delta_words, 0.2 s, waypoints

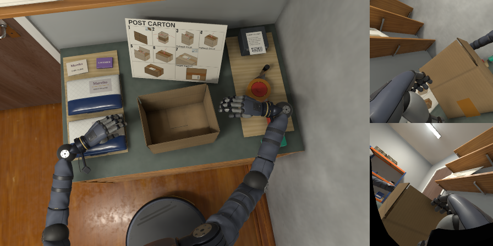R 177 1051 288, -84 55 2, -54 -84 8, 82, tips 15 0 125, 22 102 124, 4 93 126, -13 94 121, -27 93 108. L -268 1097 227, 65 66 38, -52 75 -41, 76, tips 15 -3 125, 22 -98 125, 4 -90 125, -13 -91 122, -28 -93 108. Base. Camera 2034, 0 97 23, 100 0 0

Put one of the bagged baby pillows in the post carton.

R right 7 up 53 near 6 tipaway 8 ccw 5 tipright 4 close 3t500500500i499493501m500500500r500500500l500502500 L left 45 up 11 away 4 tipaway 1 tipleft 13 close 3t500500500i499507501m500499501r500500500l500500500 B500500500
